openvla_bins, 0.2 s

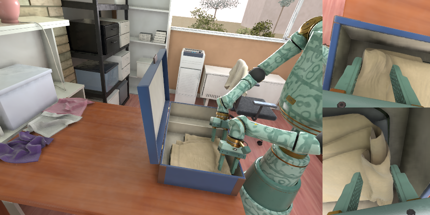R 312 180 933, -16 98 6, 98 16 9, 47. L 293 278 765, -22 96 16, -97 -23 6, 47. Base. Camera 709, 9 -85 -52

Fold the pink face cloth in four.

129 125 126 128 128 128 115 128 125 126 129 127 129 116 128 128 128
